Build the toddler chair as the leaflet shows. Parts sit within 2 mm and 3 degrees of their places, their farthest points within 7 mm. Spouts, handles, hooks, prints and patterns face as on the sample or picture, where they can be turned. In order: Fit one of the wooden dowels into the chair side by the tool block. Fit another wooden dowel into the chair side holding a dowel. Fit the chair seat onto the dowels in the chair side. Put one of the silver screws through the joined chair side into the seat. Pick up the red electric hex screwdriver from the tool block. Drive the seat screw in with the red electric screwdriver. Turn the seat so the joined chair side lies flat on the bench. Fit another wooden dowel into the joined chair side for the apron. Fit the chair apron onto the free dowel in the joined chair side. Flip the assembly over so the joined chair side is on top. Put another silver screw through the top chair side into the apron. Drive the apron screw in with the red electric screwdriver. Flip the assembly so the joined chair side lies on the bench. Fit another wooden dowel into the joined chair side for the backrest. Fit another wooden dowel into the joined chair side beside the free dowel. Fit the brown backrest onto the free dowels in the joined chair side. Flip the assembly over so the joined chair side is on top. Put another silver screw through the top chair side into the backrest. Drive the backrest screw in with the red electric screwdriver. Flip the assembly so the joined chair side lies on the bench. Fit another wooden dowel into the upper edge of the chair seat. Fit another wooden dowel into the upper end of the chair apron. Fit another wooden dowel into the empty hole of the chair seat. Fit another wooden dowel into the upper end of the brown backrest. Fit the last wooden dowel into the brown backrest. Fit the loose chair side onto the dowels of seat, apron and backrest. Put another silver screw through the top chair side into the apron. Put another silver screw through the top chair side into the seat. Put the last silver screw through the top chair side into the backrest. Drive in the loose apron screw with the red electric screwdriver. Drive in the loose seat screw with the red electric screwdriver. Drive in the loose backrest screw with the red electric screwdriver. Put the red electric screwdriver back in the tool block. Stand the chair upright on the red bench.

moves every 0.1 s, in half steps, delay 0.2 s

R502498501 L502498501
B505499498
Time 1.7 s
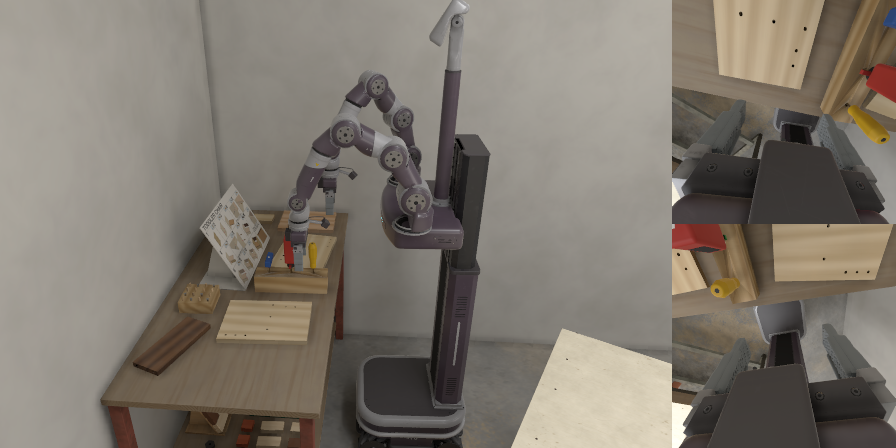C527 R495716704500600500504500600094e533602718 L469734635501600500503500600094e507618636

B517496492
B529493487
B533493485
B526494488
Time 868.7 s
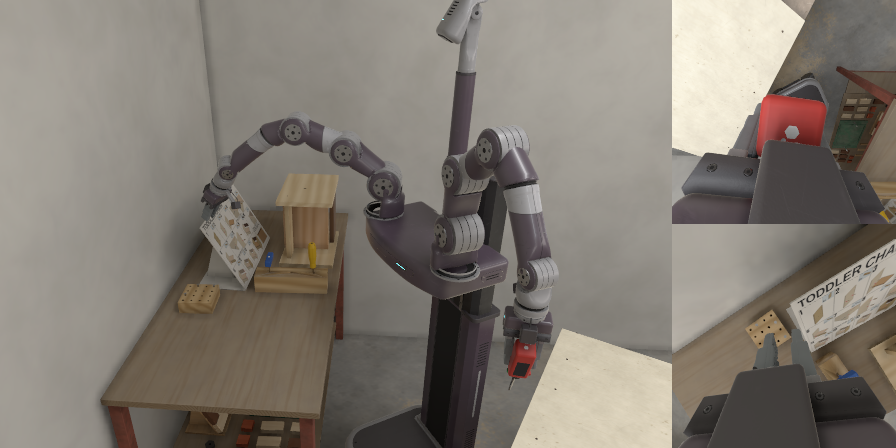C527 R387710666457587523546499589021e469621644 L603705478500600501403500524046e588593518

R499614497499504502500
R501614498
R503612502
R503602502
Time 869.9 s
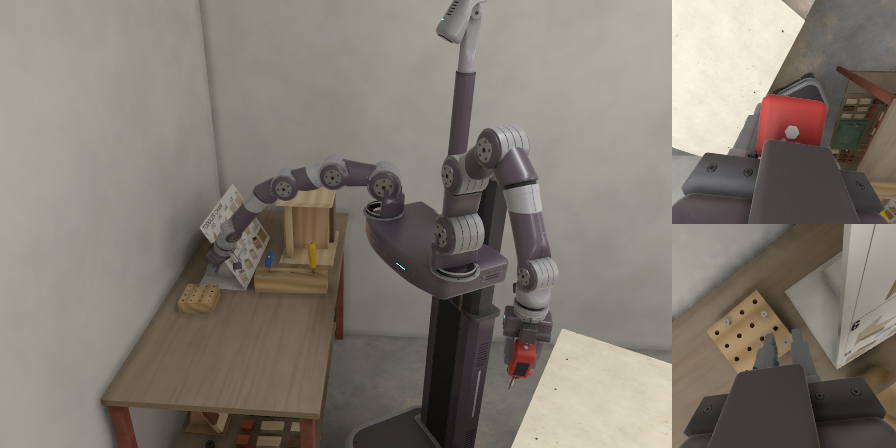C527 R385762663457587525550500586021e460665643 L603705478500600500403500524046e588593518

R502506501
R502514501
R500522500
R498530499
R498534499502498501500
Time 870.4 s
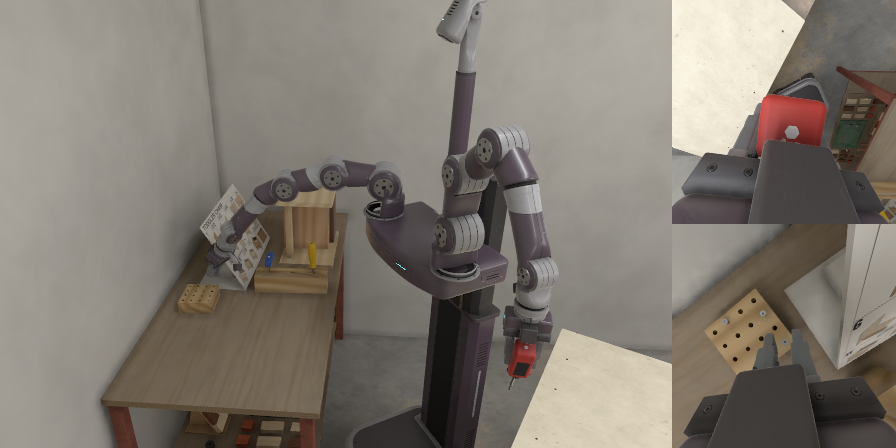C527 R385763663457587525551500586021e460667643 L603705478500600500403500524046e588593518

R501536498
R501530498
R500520500
R502512501
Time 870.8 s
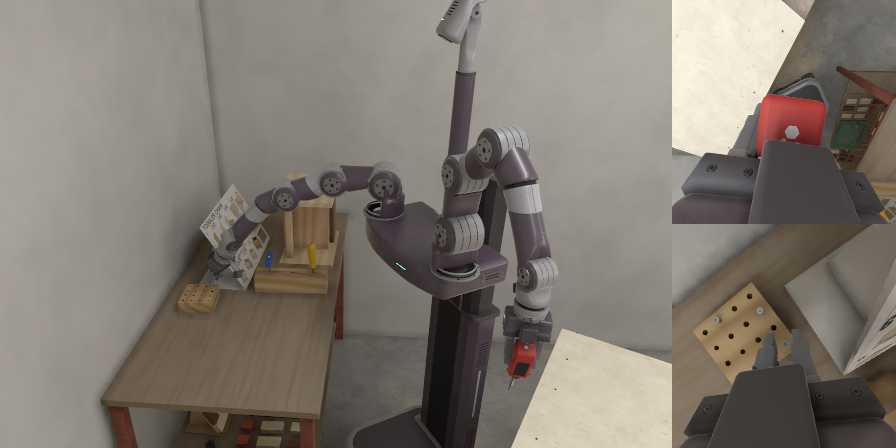C527 R385770663457587525550500587021e461676642 L603705478500600500403500524046e588593518

R502508501
R502504501
hold
hold
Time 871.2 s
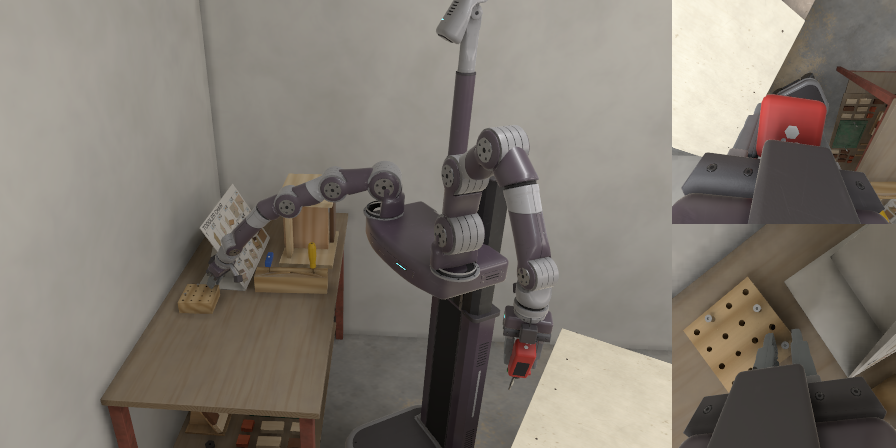C527 R385775663457586525550500587021e462680642 L603705478500600500403500524046e588593518

R501498503500500500479
hold
hold
hold
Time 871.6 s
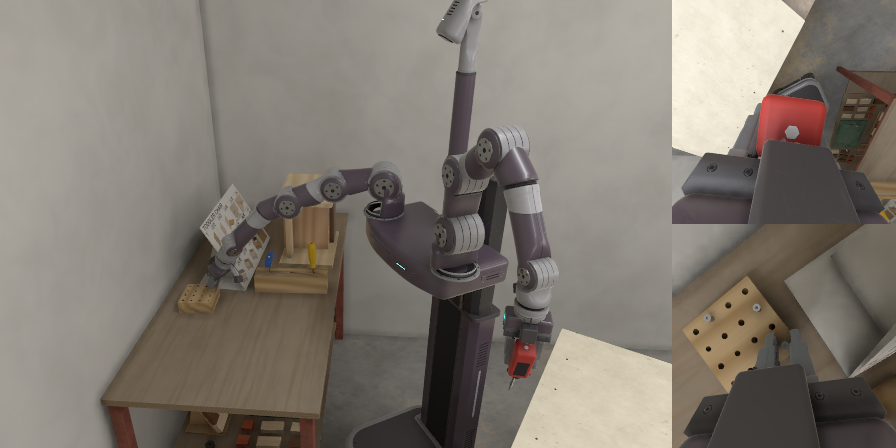C527 R385775663457586525550500587009e462681642 L603705478500600500403500524046e588593518

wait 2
R502492501
R502484501
R502472501
R502460501
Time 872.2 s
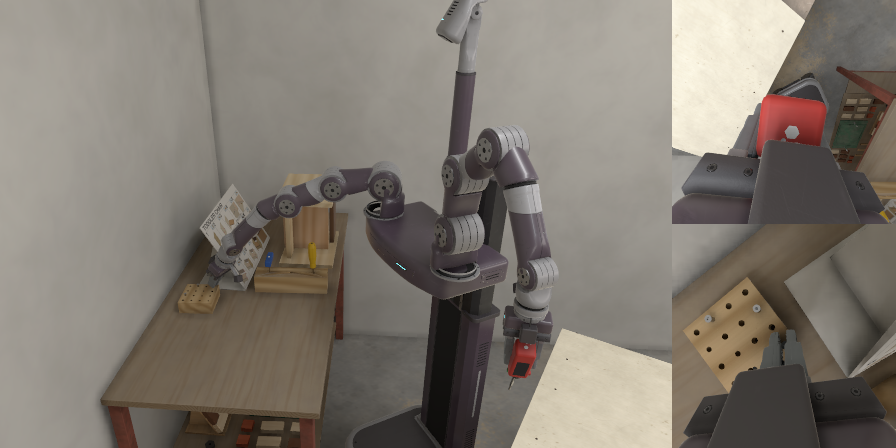C527 R384774663456586525550500587008e462680642 L603705478500600500403500524046e588593518

R503444499
R503430499
R502416501
R502402501
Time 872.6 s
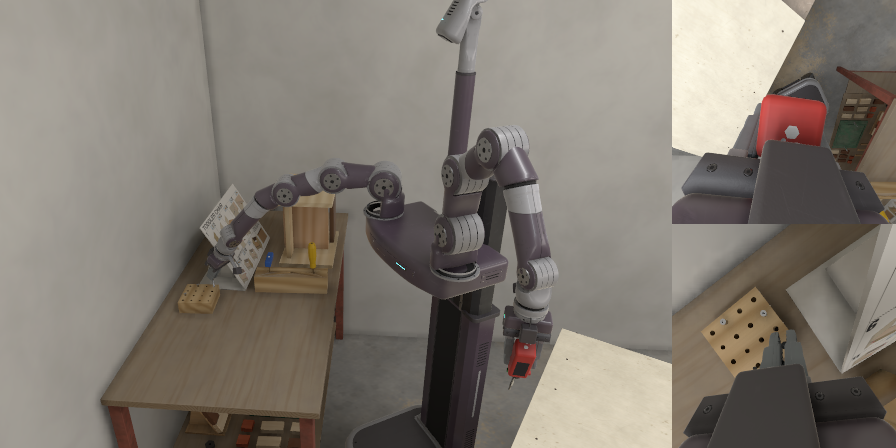C527 R384764663456586525550500587008e461670642 L603705478500600500403500524046e588593518

R504392501
R504386501
R507386504
R509386508
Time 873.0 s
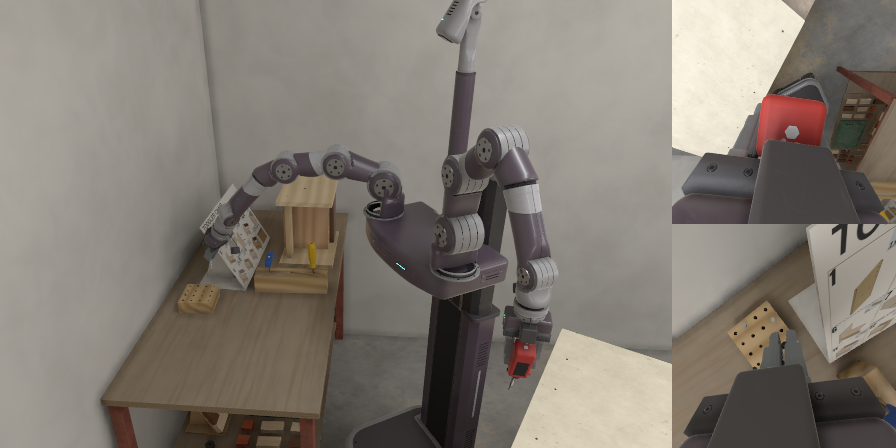C527 R385743663456586525550500587008e461650642 L603705478500600500403500524046e588593518

R514388514
R520390520
R526392527498498499500
R529394532
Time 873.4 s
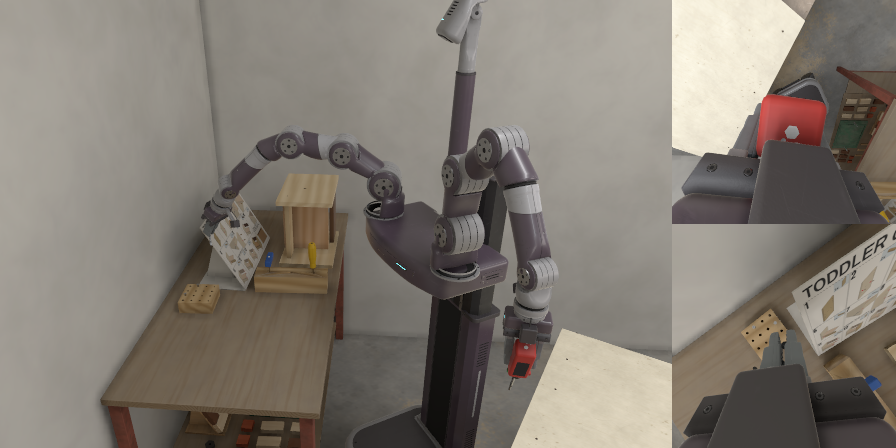C527 R387719665456586525550500587008e466630643 L603705478500600500403500524046e588593518

R534398535498498499500
R540406541
R549426549501498498500
R558450560501496498500
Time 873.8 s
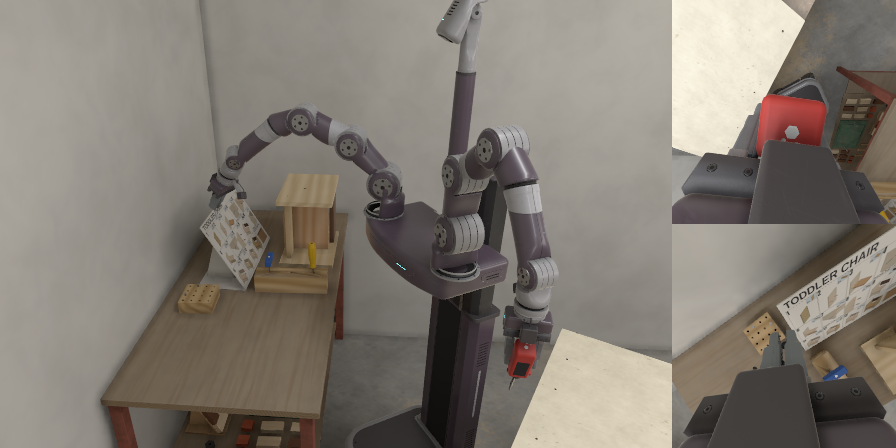C527 R393696672456586524548501588008e475612645 L603705478500600500403500524046e588593518

R566472570500496500500
R574488580498496499500
R579496584499496497500
R579498584501494498500
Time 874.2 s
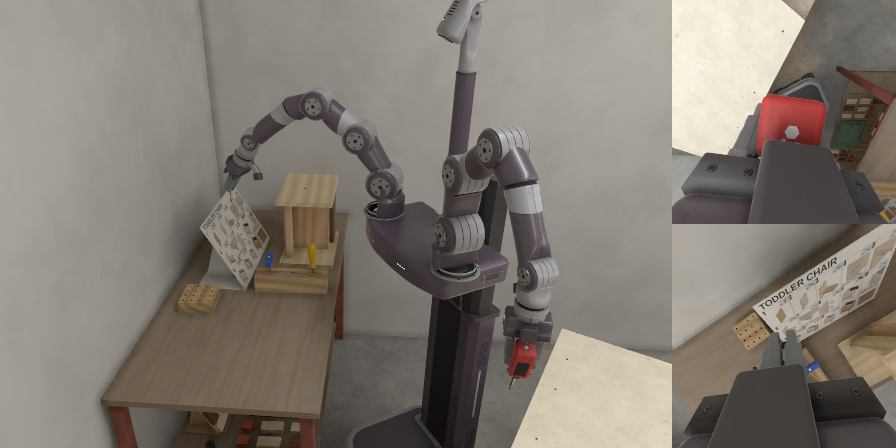C527 R406687685455586523546500589008e486602651 L603705478500600500403500524046e588593518

R577498583500494500500
R578500581500496500500
R578502581500496500500
R577506583500496500500e532496543 Le498500503
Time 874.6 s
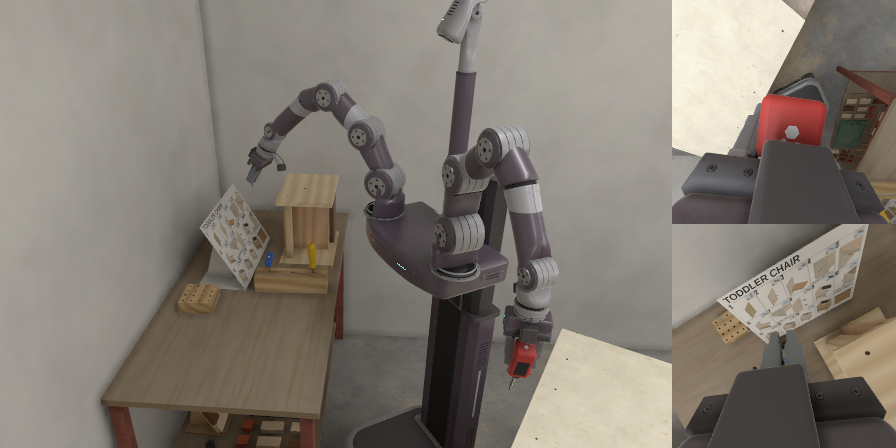C527 R423687703454586521542500591008e496598659 L603705478500600500403500524046e588593518

R576514581501496498500
R571524574501496498500
R560532561503496499500
R546534547
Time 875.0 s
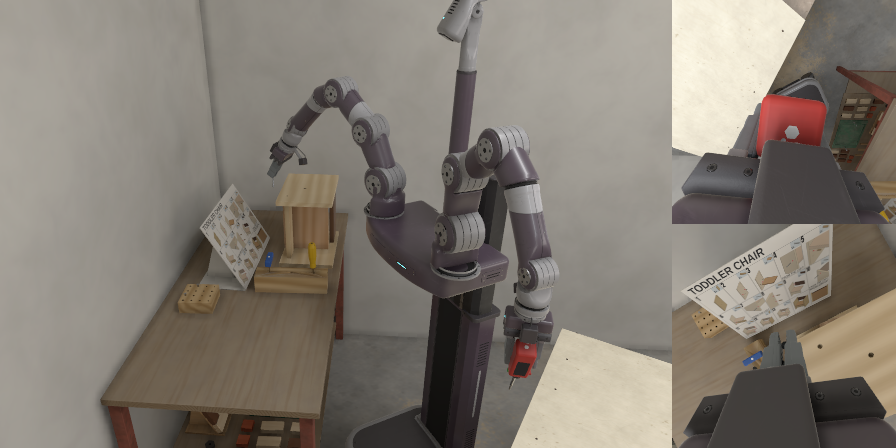C527 R440689721454587519540501592008e504597668 L603705478500600501403500524046e588593518

R529528529500498500500
R514520514
R505512503
hold
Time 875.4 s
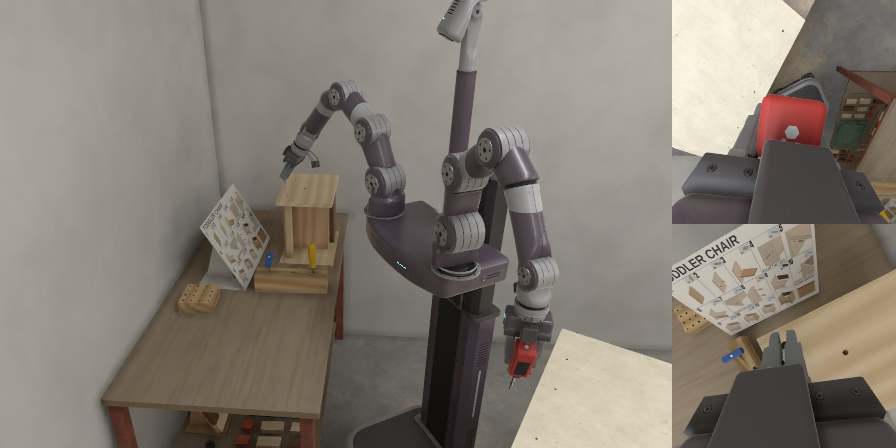C527 R449695730453586519538500593008e507602676 L603705478500600500403500524046e588593519

hold
R500498500
hold
R500500500501500498500
R500506500
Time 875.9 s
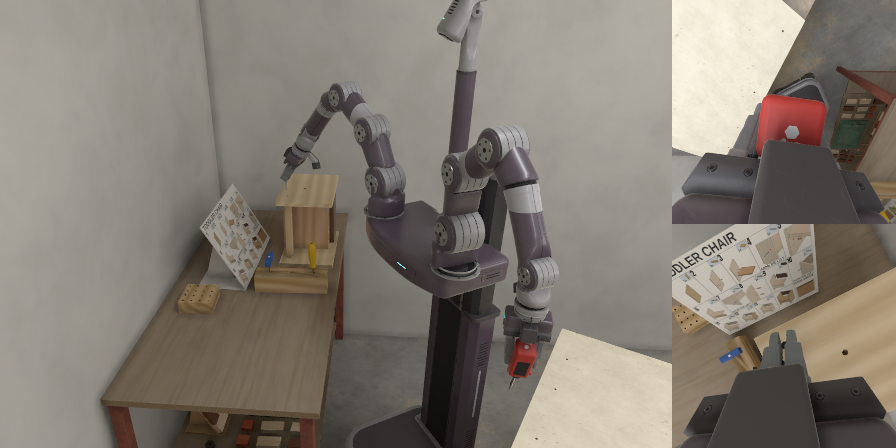C527 R449697730453586519538500593008e507603677 L603705478500600500403500524046e588593519

R500512500499500497500
R499516502499500497500
R497516501
R498512499501500498500
